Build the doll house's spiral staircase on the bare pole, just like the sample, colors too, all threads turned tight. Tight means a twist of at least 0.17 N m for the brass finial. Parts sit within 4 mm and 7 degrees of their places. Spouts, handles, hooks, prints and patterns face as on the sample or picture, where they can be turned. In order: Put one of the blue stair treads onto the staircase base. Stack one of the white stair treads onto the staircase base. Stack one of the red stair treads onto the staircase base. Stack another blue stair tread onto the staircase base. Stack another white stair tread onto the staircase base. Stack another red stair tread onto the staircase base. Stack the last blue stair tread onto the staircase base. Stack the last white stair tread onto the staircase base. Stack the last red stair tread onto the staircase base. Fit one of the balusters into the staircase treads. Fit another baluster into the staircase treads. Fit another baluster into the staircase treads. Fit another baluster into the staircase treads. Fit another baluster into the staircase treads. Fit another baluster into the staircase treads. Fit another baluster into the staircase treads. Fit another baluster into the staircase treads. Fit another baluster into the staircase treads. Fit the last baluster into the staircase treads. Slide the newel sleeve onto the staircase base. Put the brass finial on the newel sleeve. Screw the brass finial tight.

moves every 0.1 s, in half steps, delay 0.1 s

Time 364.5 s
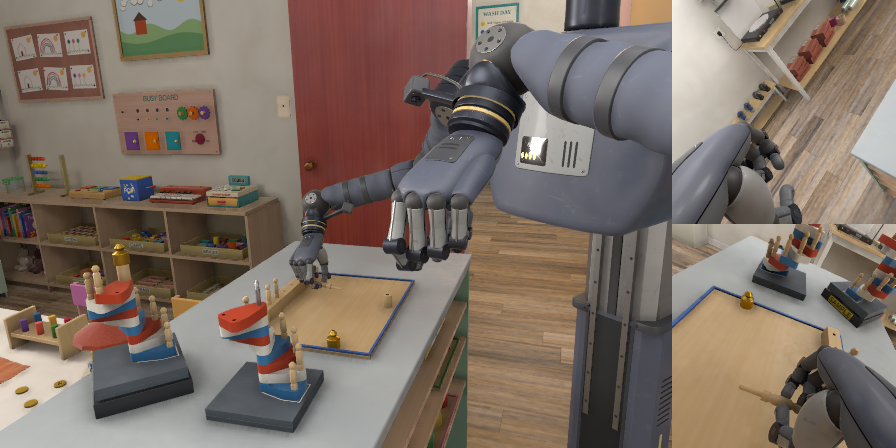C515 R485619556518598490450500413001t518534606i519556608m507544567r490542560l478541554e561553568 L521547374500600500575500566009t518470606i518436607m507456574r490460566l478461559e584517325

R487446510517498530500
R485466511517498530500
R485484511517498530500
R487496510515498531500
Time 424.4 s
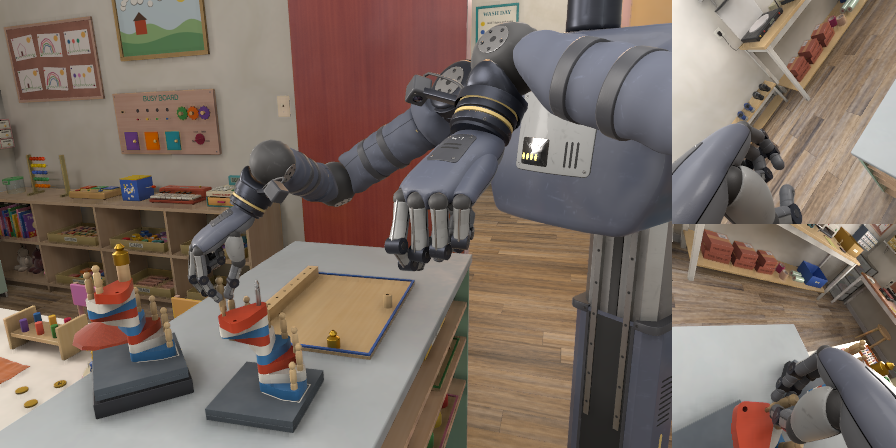C515 R451580449501600500405501468003t516539623i523555624m506558624r490543556l478542551e498555531 L521547374500600500575500566009t518470606i518436607m507456574r490460566l478461559e583517325

R500500500t500507498m500494498
Rt500503499i500499500m500498499
Rt500499500i500501500m500501500
Rt500498500i500503500m500502500
Rt500497500i500504500m500504500
Rt500496500i500505500m500505500
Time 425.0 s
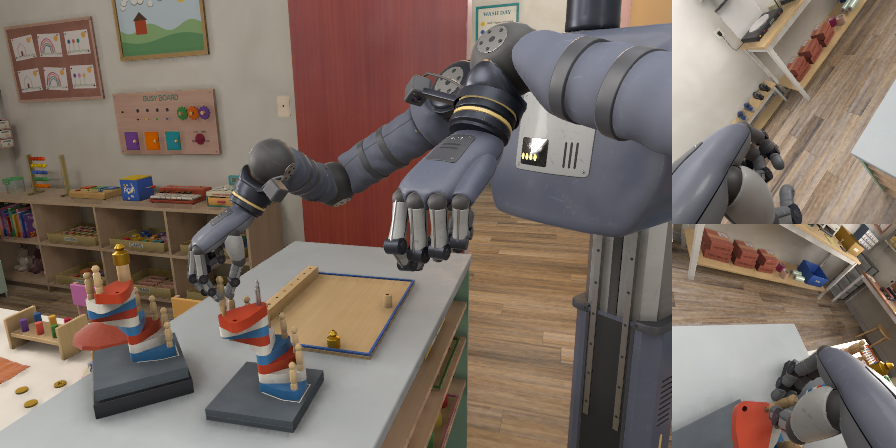C515 R451580449502600501405502469006t516537624i523557624m506559624r490543556l478542551e498555531 L521547374500600500575500566009t518470606i518436607m507456574r490460566l478461559e583517325

Rt499489500i500510501m500510501r500500503l500499504
Ri500509501m500507501r500499504l500499503
Ri500507501r500498507l501498506
Rr500499504l500500503
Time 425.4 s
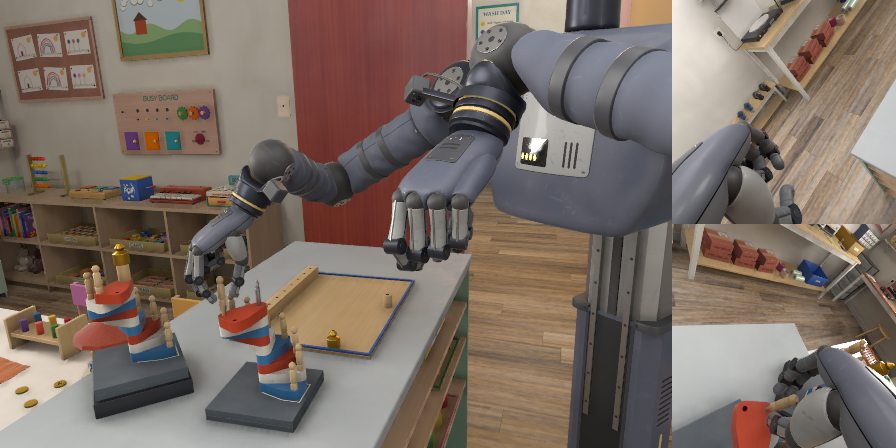C515 R451580449502600501405502469024t516528624i523566625m506568625r490542558l478541553e498555531 L521547374500600500575500566009t518470606i518436607m507456574r490460566l478461559e583517325

R500498500t500498501r500501504l500500503
R500494500501500497500r500500502l500500502
R500486500502500495500i500501500r500500502
R499478498503500492500
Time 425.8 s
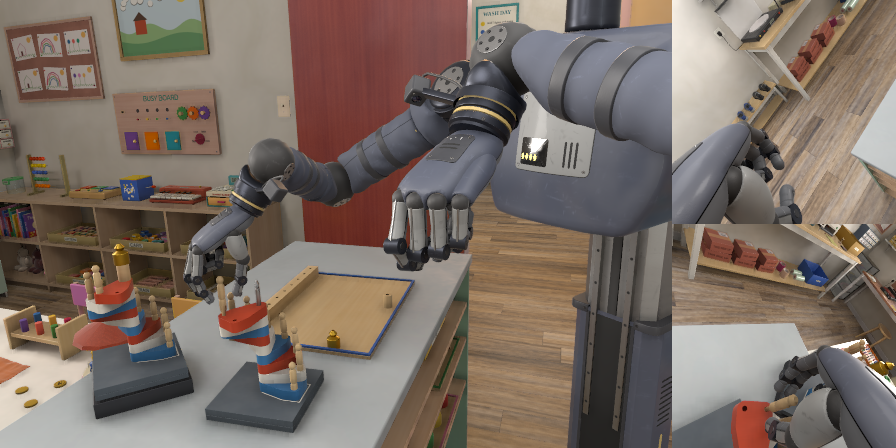C515 R451579449502600501405503469029t515524624i523568625m506569625r490542564l478540557e497555530 L521547374500600500575500566009t518470606i518436607m507456574r490460566l478461559e583517325

R498472501503500492500r500499501l501500501
R498474501501500493500r500499501
R500480500502500495500
R500488500501500497500r500500501l500499501
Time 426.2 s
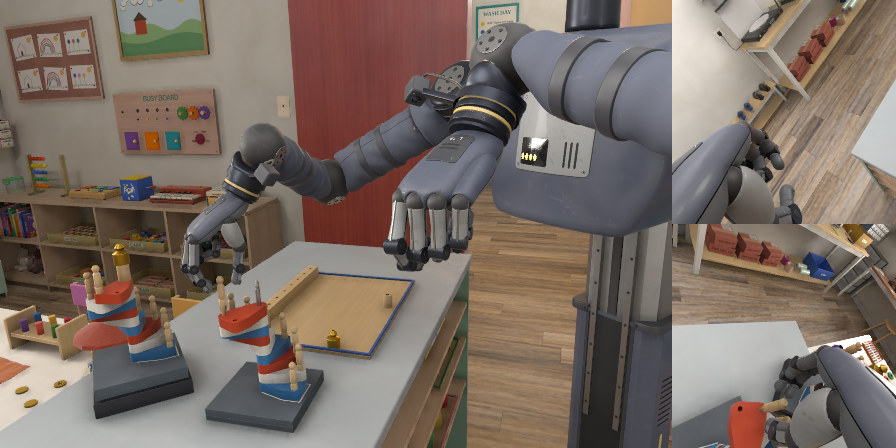C515 R451574449508600503405509469030t515524625i523569625m506569625r490540565l479540559e494552527 L521547374500600500575500566009t518470606i518436607m507456574r490460566l478461559e583517325

hold
hold
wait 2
R497490499
R495482498
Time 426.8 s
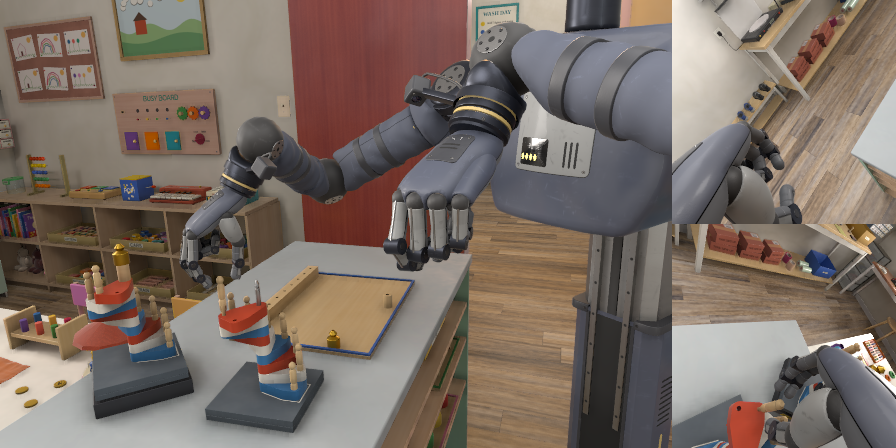C515 R451573449509600503405510469030t515524625i523569625m506569625r490540566l478539560e494552527 L521547374500600500575500566009t518470606i518436607m507456574r490460566l478461559e583517325

R482480494
R471488493
R473496492
R482506494e496494495
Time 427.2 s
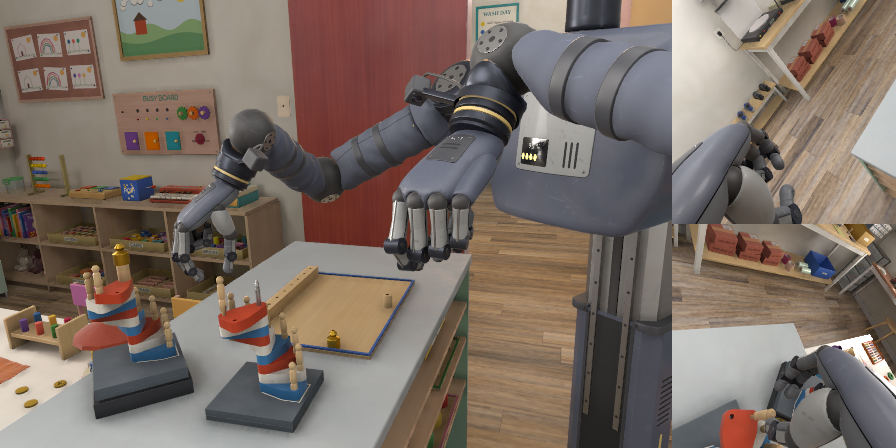C515 R447569448509600503405510469030t515524625i523569625m506569625r490540566l478539560e492551524 L521547374500600500575500566009t518470606i518436607m507456574r490460566l478461559e583517325

R490510498
R496512502
R499520503
R499528503
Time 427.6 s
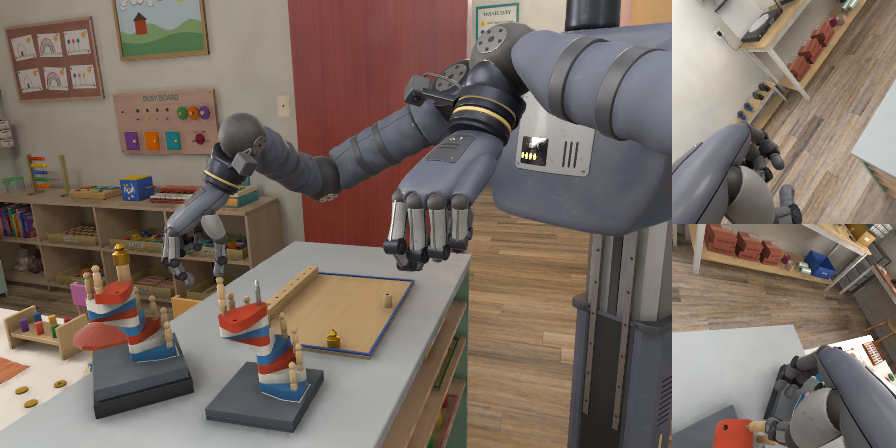C515 R445571448509600503406509469030t515524625i523569625m506569625r490540566l478539560e492550524 L521547374500600500575500566009t518470606i518436607m507456574r490460566l478461559e584517325

R499540503
R498552501t499500500
R496562502t498501500
R495562504
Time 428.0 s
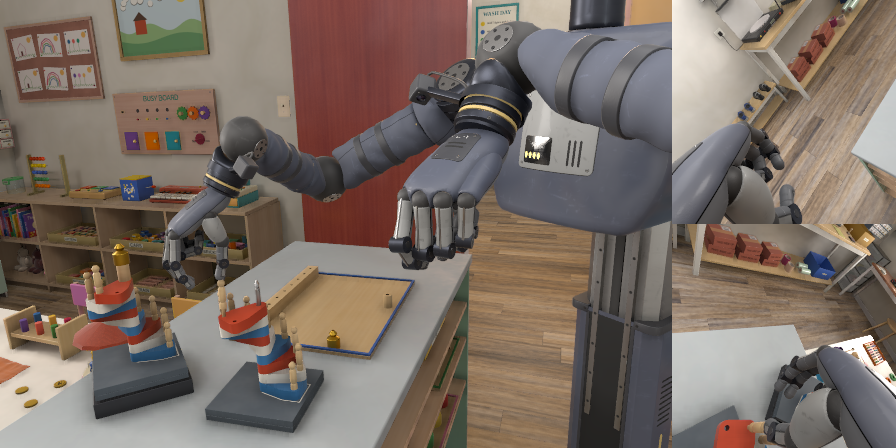C515 R445573447509600502405509469032t516522624i523569625m506569625r490540566l478539560e492551524 L522547374499600500575500566009t518470606i518436607m507456574r490460566l478461559e584517325

R495554504t499503500
R498540505t499504500
R502530504t499505500
R502518504t499505500
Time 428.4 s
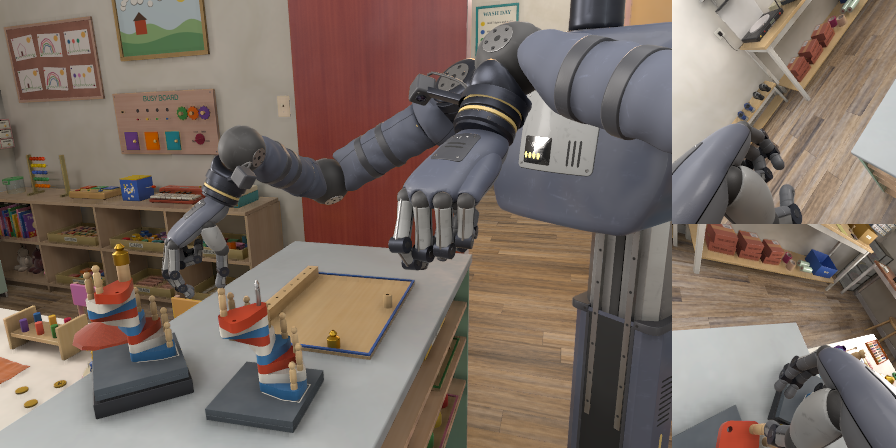C515 R444576447510600502406510469032t515522624i523569625m506569625r490540566l478539560e493552524 L522547374499600500575500566009t518470606i518436607m507456574r490460566l478461559e584517325

R501508502
R501502502t499504500
R501500502t499504500
hold
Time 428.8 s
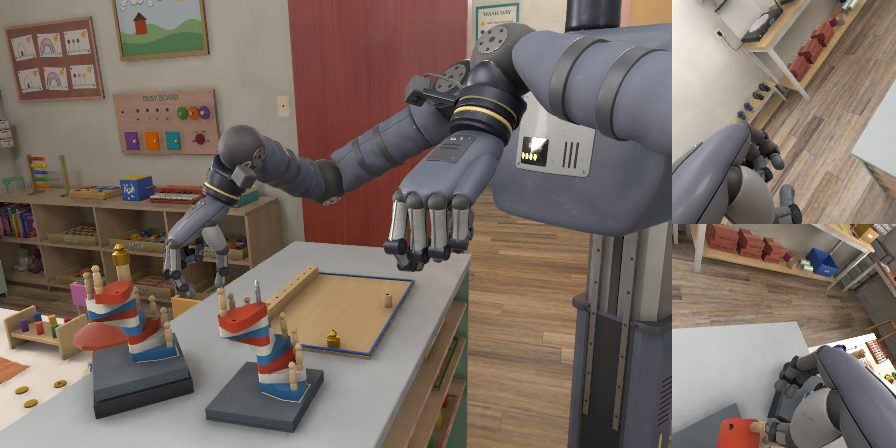C515 R445575448510599503406511469030t514524624i523569625m506569625r490540566l478539560e493552524 L521547374500600500575500566009t518470606i518436607m507456574r490460566l478461559e584517325

hold
Rt500501500
R500502500
R500498500t501500500
R499492503t501499500i500501500m500501500
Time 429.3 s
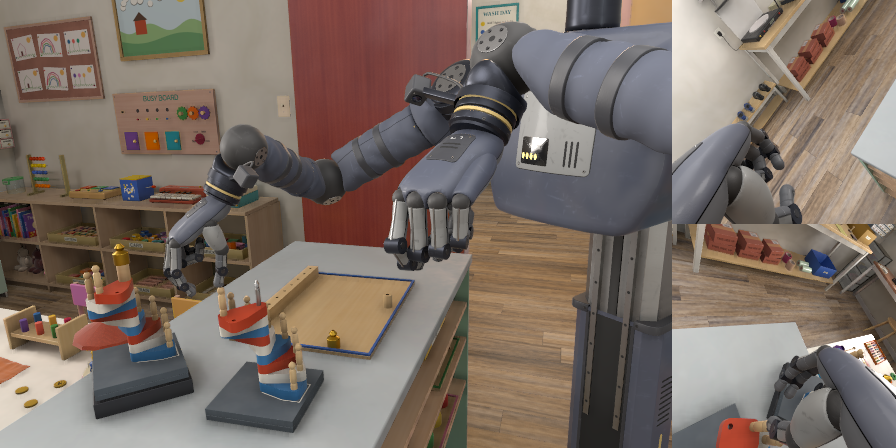C515 R445575448509600503405510469028t514526624i523569625m506569625r490540566l478539560e493552524 L521547374500600500575500566009t518470606i518436607m507456574r490460566l478461559e583517325

R493482509501504502500
R483470520501510502500t500498500
R466452538503518503500t500498500
R450436556507524506500
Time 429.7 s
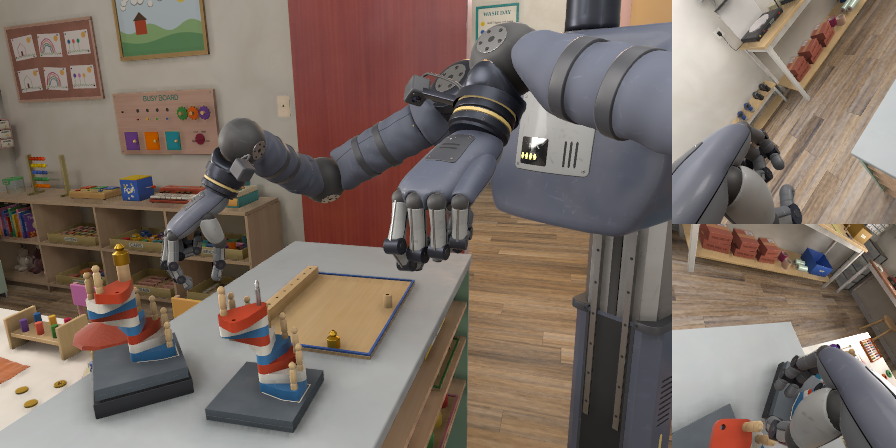C515 R442571451508600503404509474030t515525624i523570625m506570625r490540566l478539560e491549525 L521547374500600500575500566009t518470606i518436607m507456574r490460566l478461559e584517325

R442432568507528506500
R440440573505532507500
R440456580502534506500
R444472582502536504500
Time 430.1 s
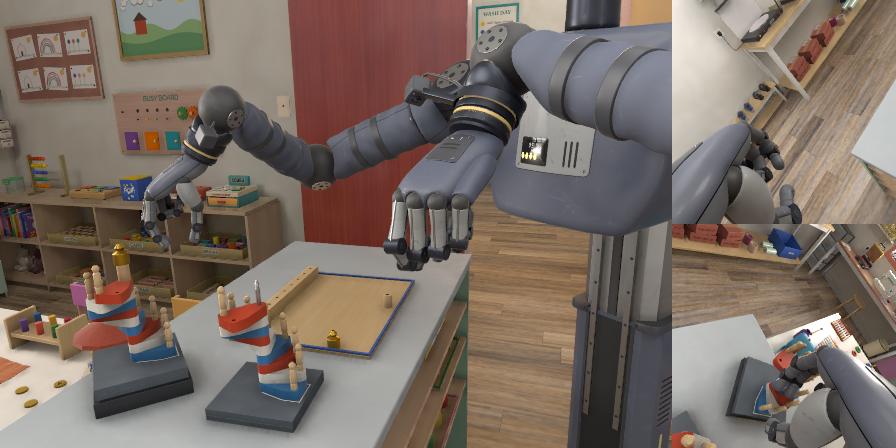C515 R431558463505600506400506492031t515524624i523570625m506570625r490540566l478539560e489543526 L521547374500600500575500566009t518470606i518436607m507456574r490460566l478461559e584517325

R450486586502538504500
R456494586502538504500e505482526
R466498584500538504500
R474498583498538505500
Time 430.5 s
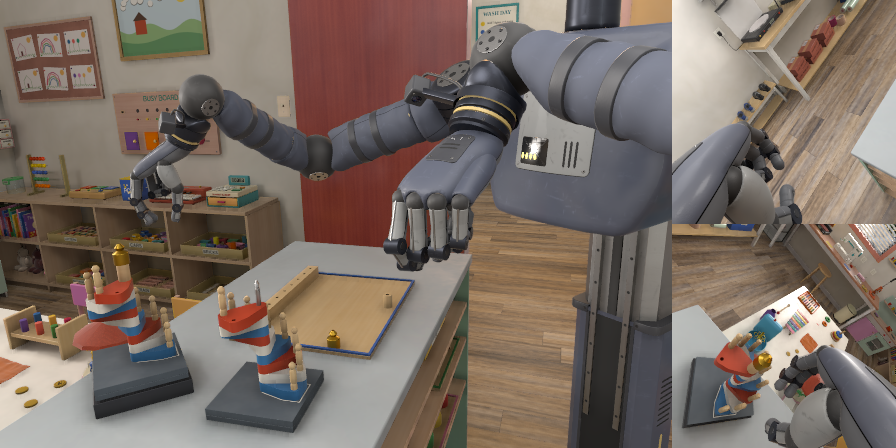C515 R419554484504600505403503523031t515524624i523570625m506570625r490540566l478539560e490538532 L521547374500600500575500566009t518470606i518436607m507456574r490460566l478461559e584517325

R486500580497538503500
R496500578497538503500
R506500576498538505500
R516502574498538505500
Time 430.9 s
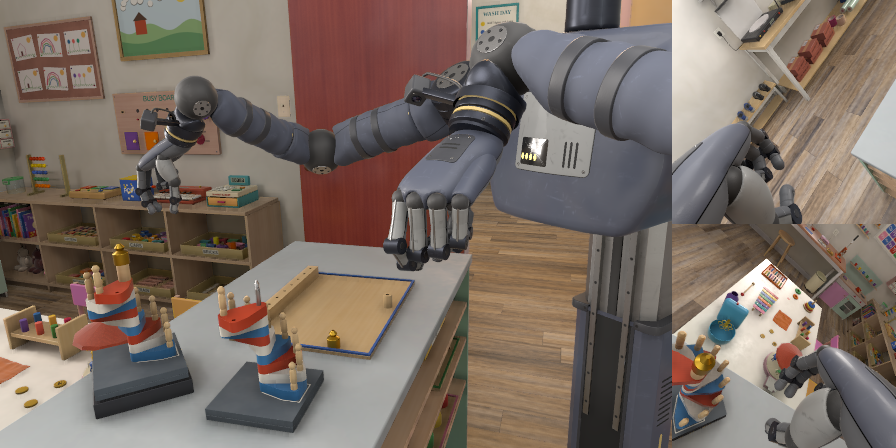C515 R417554499503600502411502546031t515524624i523570625m506570625r490540566l478539560e492538537 L521547374500600500575500566009t518470606i518436607m507456574r490460566l478461559e584517325

R530508570497538503500
R539518566497536503500
R549536564497536503500e548486562
R558552560496536506500e554478566
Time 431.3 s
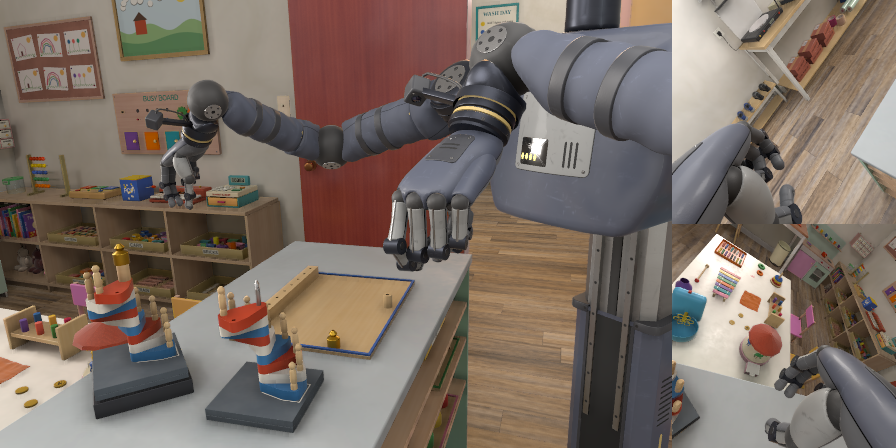C515 R422556514499600499428500569031t515524624i523570625m506570625r490540566l478539560e498536546 L521547374500600500575500566009t518470606i518436607m507456574r490460566l478461559e584517325

R561558552496532506500e556466565
R560556544497526503500e548448558
R552550535496522502500e537436545
R542538523498518501500e527442532
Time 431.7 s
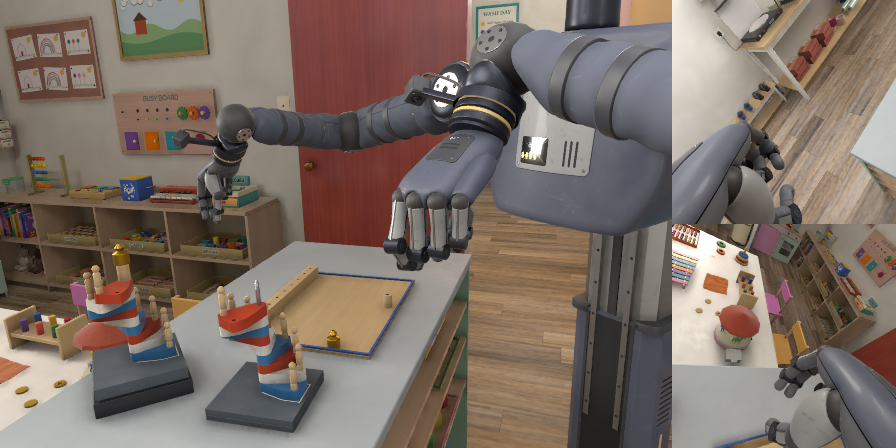C515 R436569526494600497448500585031t515524624i523570625m506570625r490540566l478539560e512525562 L521547374500600500575500566009t518470606i518436607m507456574r490460566l478461559e584517325

R535530516498512501500e519466518
R531526513500510500500
R532526515500510500500
R536528517499512503500
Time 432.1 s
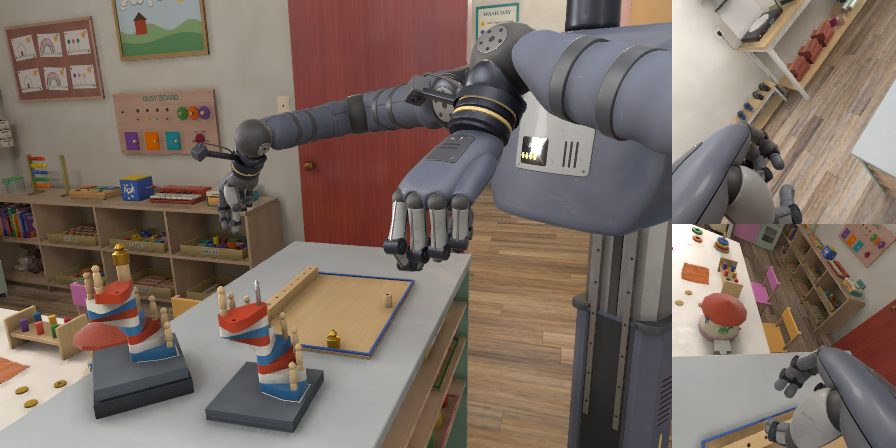C515 R442575529493600496455500589031t515524624i523570625m506570625r490540566l478539560e515522565 L521547374500600500575500566009t518470606i518436607m507456574r490460566l478461559e584517325

R556544524499518503500
R578556530499524503500
R591560531499526503500e579568512
R594560527501526502500e579552512
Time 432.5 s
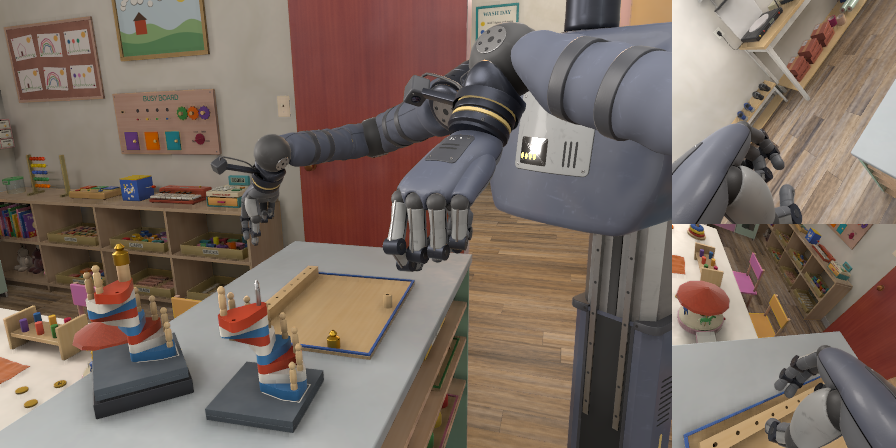C515 R453584534490599496467500594031t515524624i523570625m506570625r490540566l478539560e526537567 L521547374500600500575500566009t518470606i518436607m507456574r490460566l478461559e584517325

R595558525500524500500e579544508
R596556520499522498500e582538504
R598554517501522497500e581530502
R599552514501522497500e579522501
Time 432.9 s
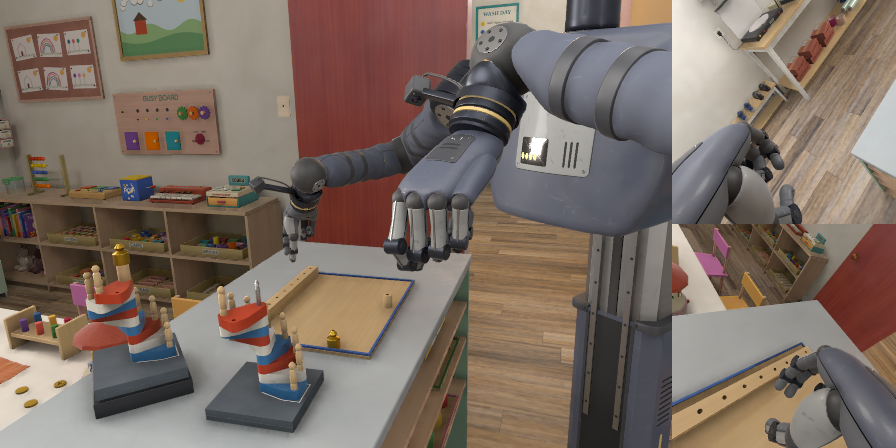C515 R474596540489599498484501599031t515524624i523570625m506570625r490540566l478539560e543547569 L521547374500600500575500566009t518470606i518436607m507456574r490460566l478461559e584517325

R601550514500522496500e580518499
R601548512500522494500e578514495
R602548509499520492500e583518486
R601548507501520491500
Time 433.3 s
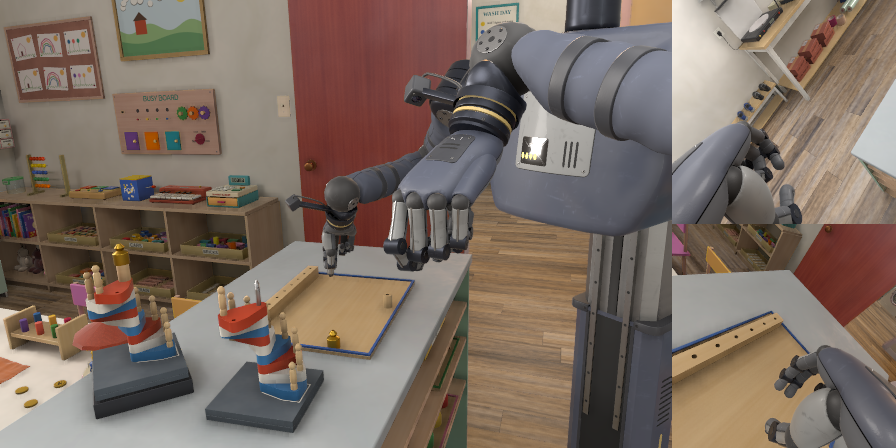C515 R495607543491600499501501600031t515524624i523570625m506570625r490540566l478539560e561551569 L521547374500600500575500566009t518470606i518436607m507456574r490460566l478461559e584517325

R602546505501520491500
R597544504500518489500
R580536505499514492500e556492489
R559528505500512494500
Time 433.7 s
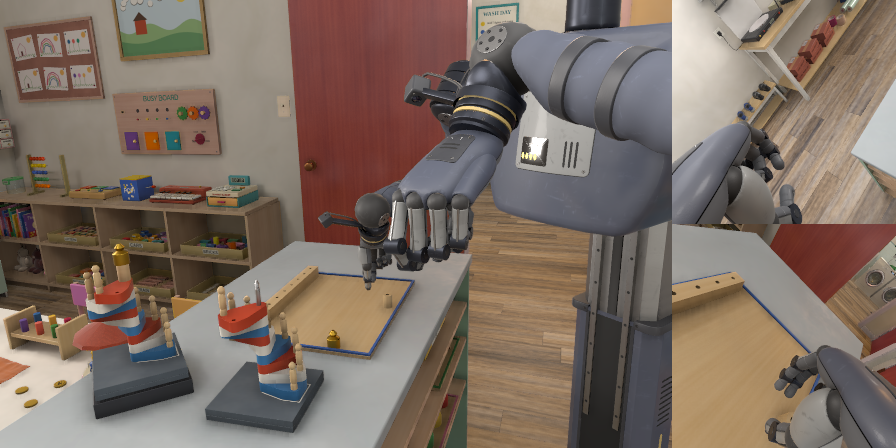C515 R517617544497600500515500599031t515524624i523570625m506570625r490540566l478539560e578554565 L521547374500600500575500566009t518470606i518436607m507456574r490460566l478461559e583517325

R531516502
hold
R500500500
hold
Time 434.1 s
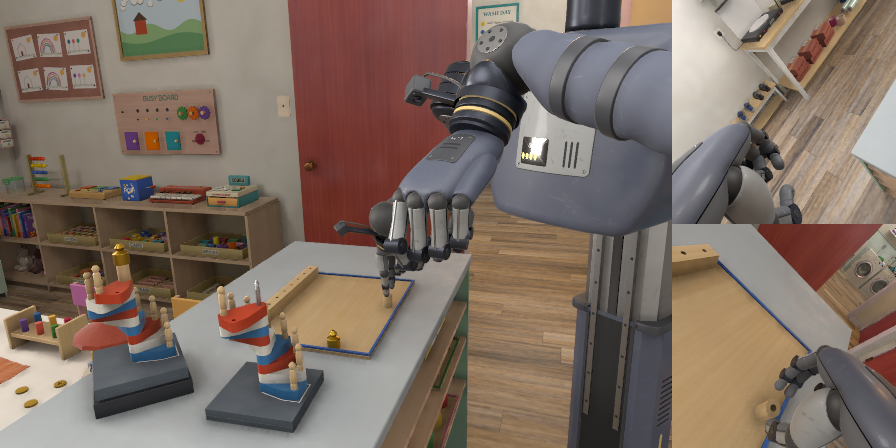C515 R526621545500600500520500598031t515524624i523570625m506570625r490540566l478539560e584553564 L521547374500600500575500566009t518470606i518436607m507456574r490460566l478461559e584517325

hold
hold
hold
R498500501
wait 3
R500508500
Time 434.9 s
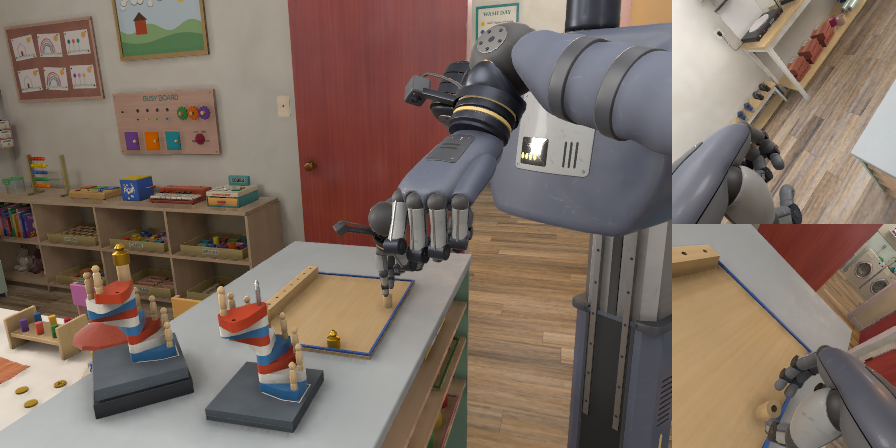C515 R525621545500600500520500598031t515524624i523570625m506570625r490540566l478539560e584553564 L521547374500600500575500566009t518470606i518436607m507456574r490460566l478461559e584517325

R503518501
R503522501
R500522500t500504500i500497500m500497500
R499518498t500512500i500489500m500489500
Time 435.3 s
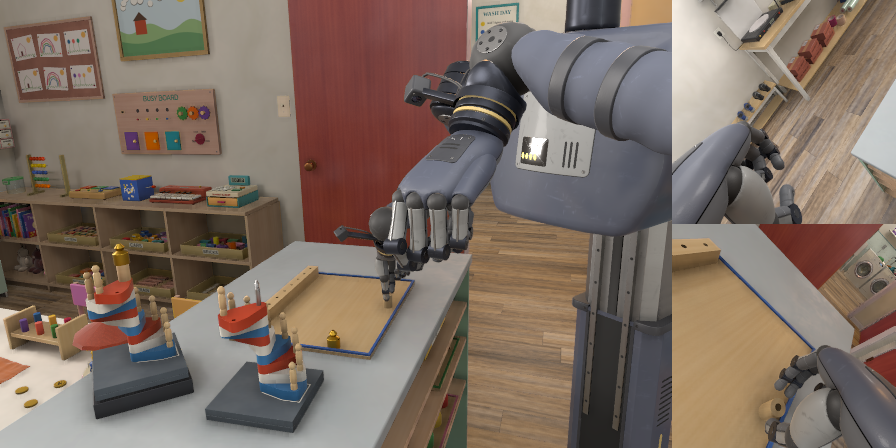C515 R526624545500600500520500598031t515524624i523570625m506570625r490540566l478539560e584554563 L521547374500600500575500566009t518470606i518436607m507456574r490460566l478461559e584517325

R500512500
R500506500t500502500i501500500m500499500
Rt501506498i500500499m500499499r500500499l501501499
Rt501512496i499497499m500496498r500500497l501500497
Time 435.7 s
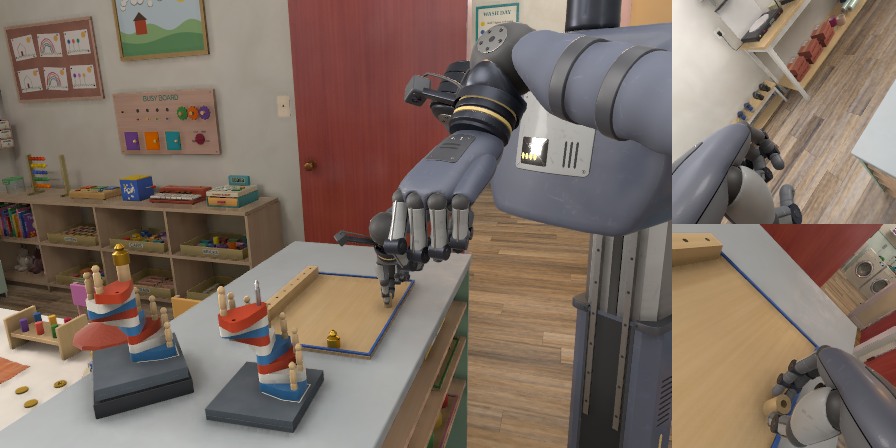C515 R525626545500600500520500598017t515532624i524564625m506563625r490540566l479539560e584555562 L521547374500600500575500566009t518470606i518436607m507456574r490460566l478461559e584517325

Rt502514495i499494498m500494497l501500497
Rt501510497i499496499m500494498r500500497l501500497
R500490500t500507498r500500497l501500497
R492476501i499496499e493490509
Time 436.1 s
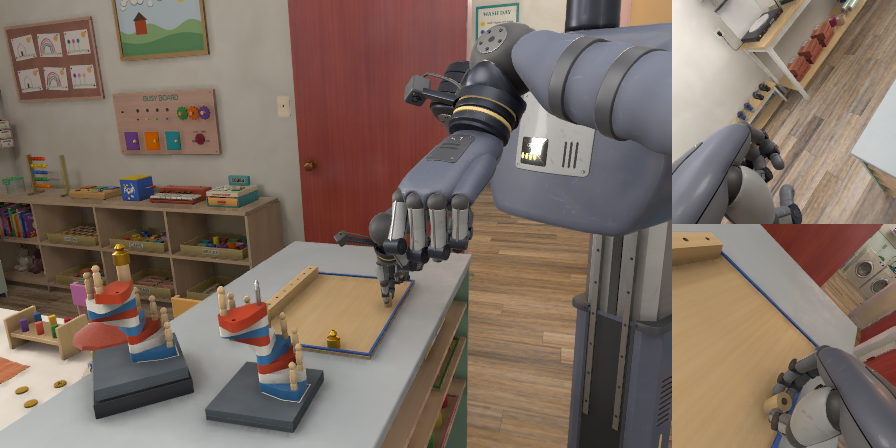C515 R525626545500600500520500598013t516534623i523563625m506563625r490540563l479539556e584555562 L521547374500600500575500566009t518470606i518436607m507456574r490460566l478461559e584517325

R459458506496496502500r500500497l500500498e475486517
R423446513492490501500r500500497l500500498e454490520
R405444516490488502500e441494519
R400450516490488502500r500501497l500501498e435496517
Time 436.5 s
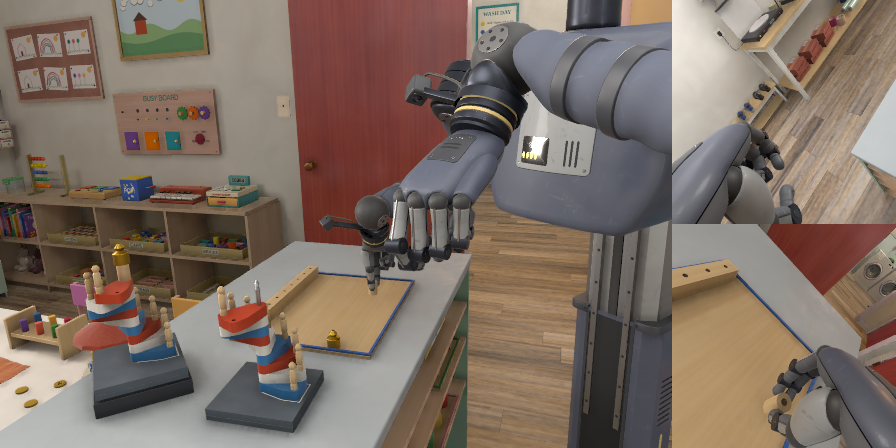C515 R514617546499600496516504599014t516534624i523562625m506562625r490540559l479539553e578553565 L521547374500600500575500566009t518470606i518436607m507456574r490460566l478461559e584517325

R397452513492488501500e427498513
R396454511493488503500e423498509
R397454509494488502500e421494508
R397454509494488502500t499509497r499501499l500501499e417488505
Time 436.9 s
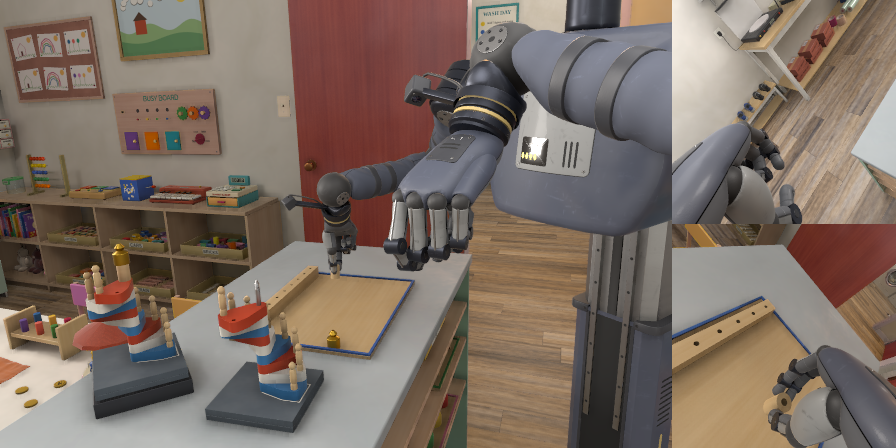C515 R492607549499599490507510599014t516534624i523562625m506562625r490541557l479540552e563552568 L521547374500600500575500566009t518470606i518436607m507456574r490460566l478461559e584517325

R397454507494488502500t499508498i500496499e416482503
R398454504494488502500r500502499e414470502
R399452502496488502500l500501500e410444508
R400448499497488503500e413436504
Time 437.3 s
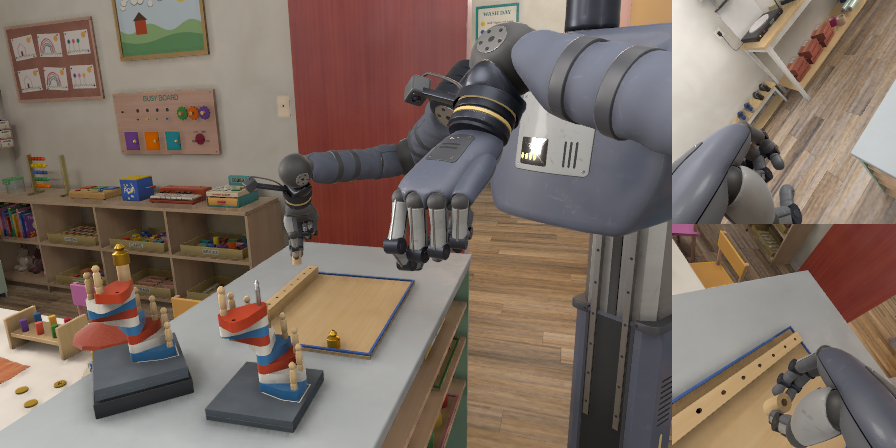C515 R467595550499599485497515599014t515533624i524562625m506562625r490543556l478541551e540544570 L521547374500600500575500566009t518470606i518436607m507456574r490460566l478461559e584517325

R402446494499488503500t500509497e416438497
R403444491499488503500i499497499e420436490
R404442489499486503500t500510497r499500500
R406440483499484503500t500511497i499496499m500493498
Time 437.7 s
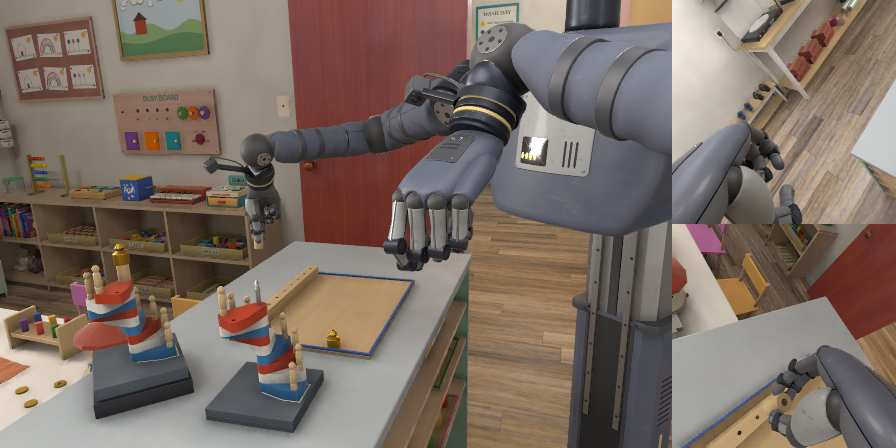C515 R449585549499599484489515598013t515534624i524562625m506562625r490543556l478542551e526534569 L521547374500600500575500566009t518470606i518436607m507456574r490460566l478461559e584517325

R411440479502482504500t500513496i499494498m499493497
R414440476502480504500e427344457
R416448466502478504500m500492496
R421466451503474503500t501513496m500492497
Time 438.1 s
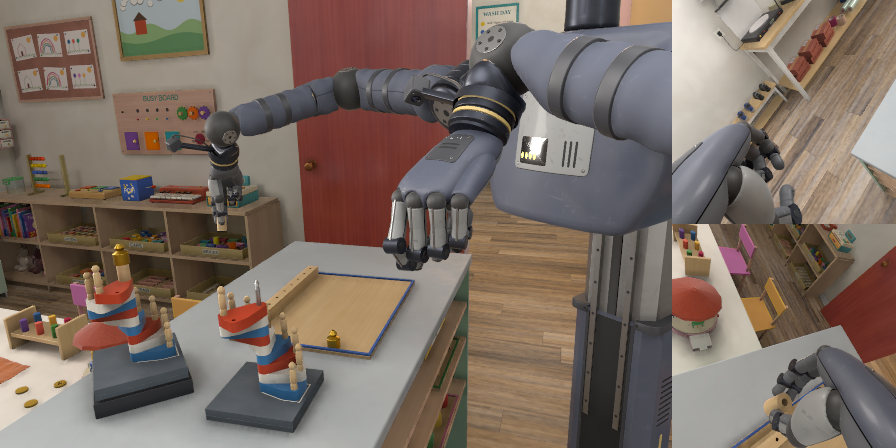C515 R430573544500599485475515596013t514534624i524561624m505562625r490543556l478542551e510506562 L521547374500600500575500566009t518470606i518436607m507456574r490460566l478461559e584517325

R431478445504470505500
R446490438502468506500
R465496432502466504500
R484498426503464503500
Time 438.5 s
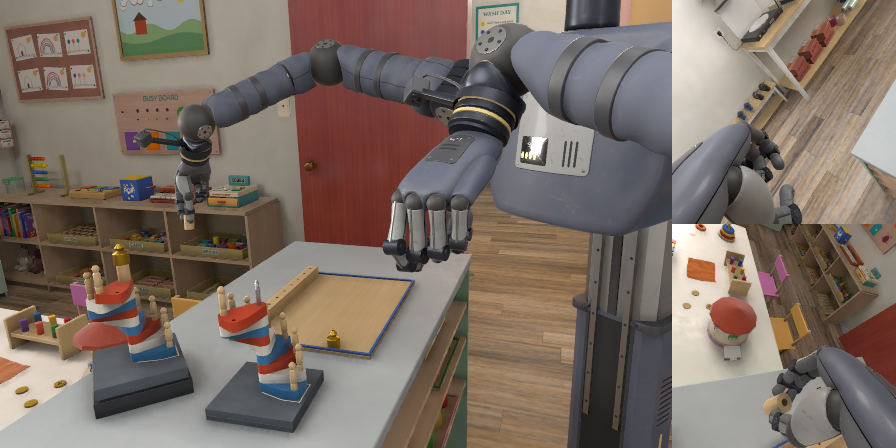C515 R416569532500599487454511588013t515534624i524561624m506562625r490543556l478542551e498492549 L521547374500600500575500566009t518470606i518436607m507456574r490460566l478461559e584517325

R504498418504464505500t500511497i499495499m500493498
R521498411504464505500t500508498i499497499m500495498
R538500406503464503500
R551500405503464503500
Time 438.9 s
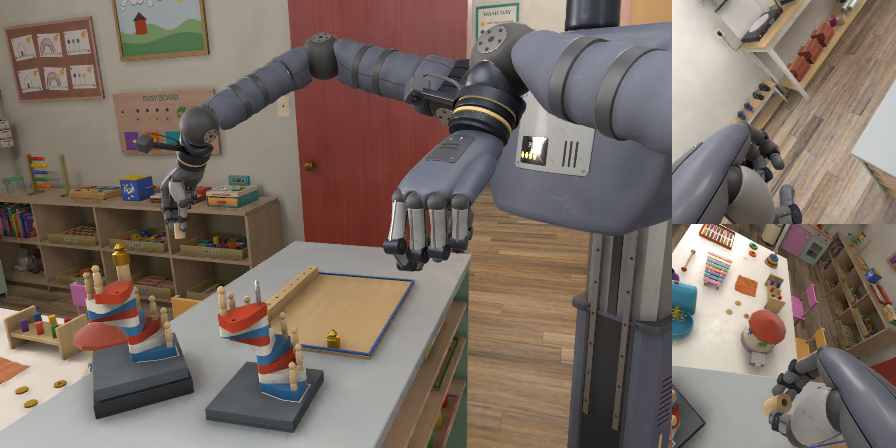C515 R418569514501600491432507573013t515533624i523562625m506562625r490543556l478542551e496489544 L521547374500600500575500566009t518470606i518436607m507456574r490460566l478461559e584517325

R561500407502464504500
R566500409502466504500
R568500410503466503500t500511497i500496499m500494498
R571500411503464503500t500509497m500495498
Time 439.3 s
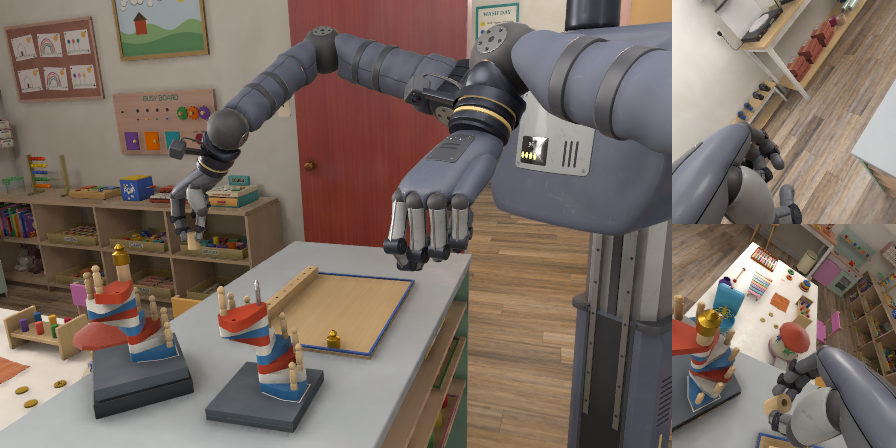C515 R431569494500600493415504553013t514533624i523562624m506562625r490543556l478542551e496486543 L521547374500600500575500566009t518470606i518436607m507456574r490460566l478461559e584517325

R574498414503464501500
R575500416503464501500t500509497m500494497
R573500421504462500500t501511497i499496499m500493497
R572500424504462500500t500510497m500494497
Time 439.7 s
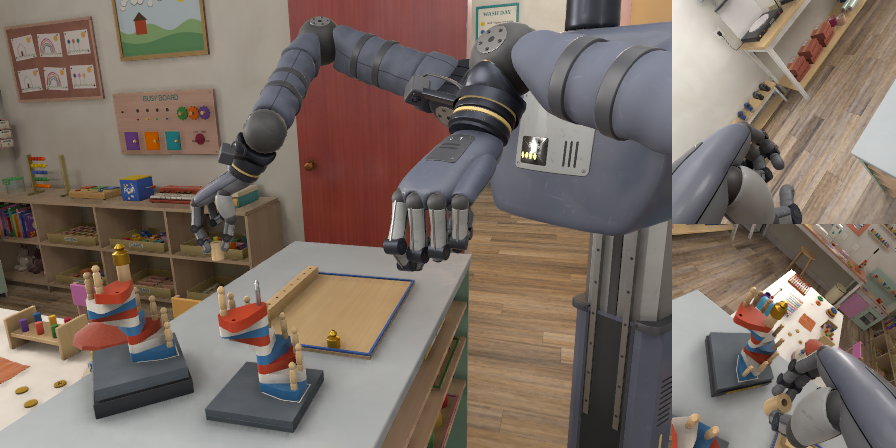C515 R446569476500600497404501528013t515533624i524561625m506562625r490543556l478542551e495482538 L521547374500600500575500566009t518470606i518436607m507456574r490460566l478461559e584517325

R566500426504462500500t500509497i499497499m500495498
R561500433502462499500
R551500446502470499500
R537500460502480499500t500509498
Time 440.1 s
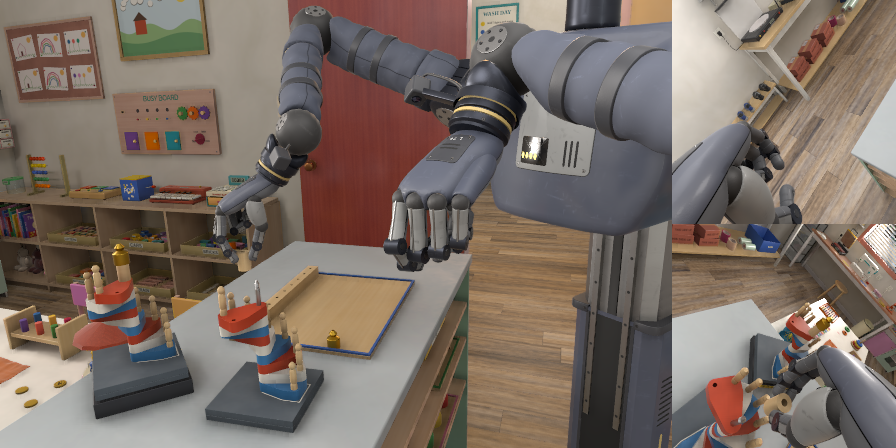C515 R461569460500600500400500499013t515533624i523561625m506562625r490543556l478542551e491477528 L521547374500600500575500566009t518470606i518436607m507456574r490460566l478461559e584517325

R519500479
R506500493
hold
hold
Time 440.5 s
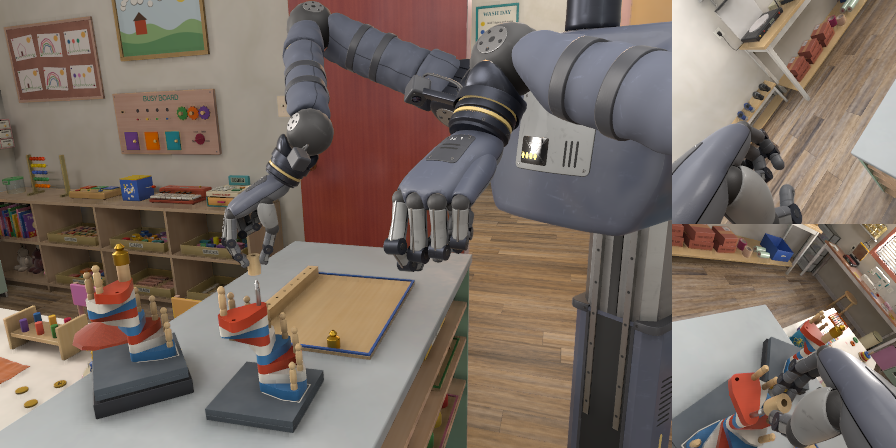C515 R464569457500600501400500495013t515533624i523561625m506562625r490543556l478542551e491476526 L521547374500600500575500566009t518470606i518436607m507456574r490460566l478461559e584517325

R500508500501498497500
R502516499
R502520499502500499500
R500520500
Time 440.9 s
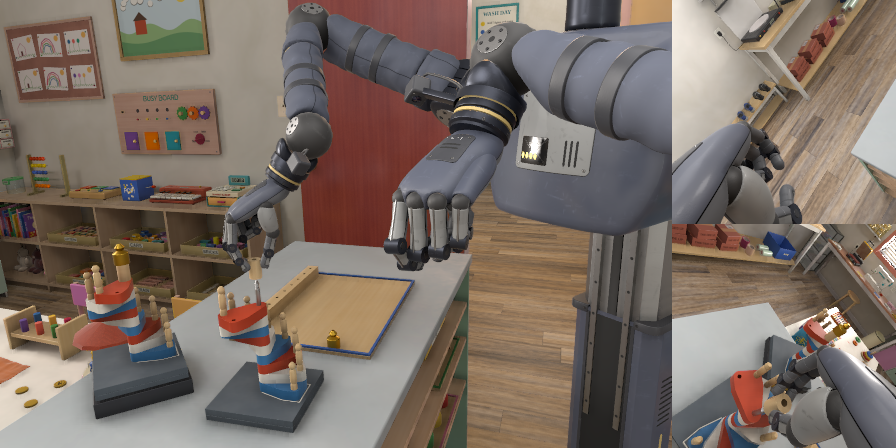C515 R464571457501600501400501494013t515533624i523561625m506562625r490543556l478542551e490477524 L521547374500600500575500566009t518470606i518436607m507456574r490460566l478461559e584517325

R500520500
R501520502
R501520502
R500516500
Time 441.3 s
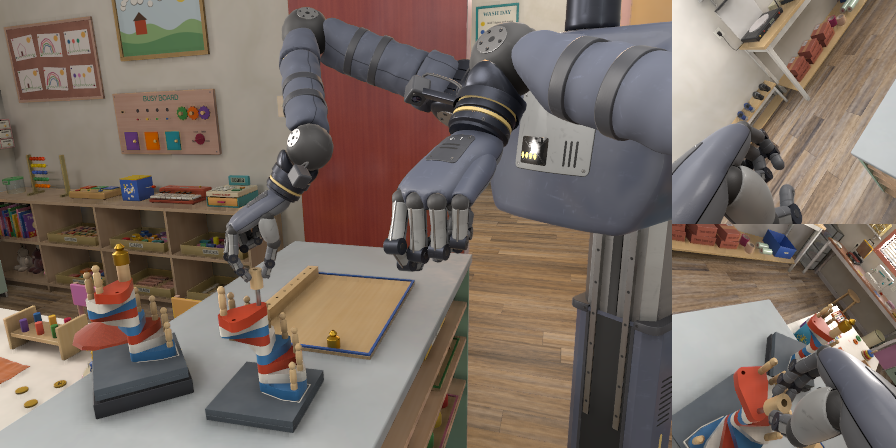C515 R464576457501600501400501494013t515533624i523561625m506562625r490543556l478542551e488479523 L521547374500600500575500566009t518470606i518436607m507456574r490460566l478461559e584517325

R500510500
hold
hold
R500498500
